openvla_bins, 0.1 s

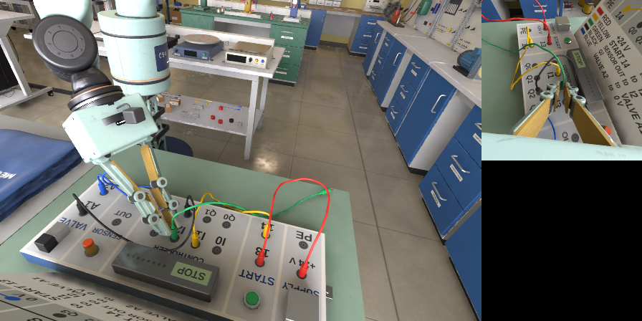R -147 120 491, 40 89 23, -59 44 -68, 11. Camera 1279, 8 -79 -61

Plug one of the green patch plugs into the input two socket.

128 130 130 128 128 128 0
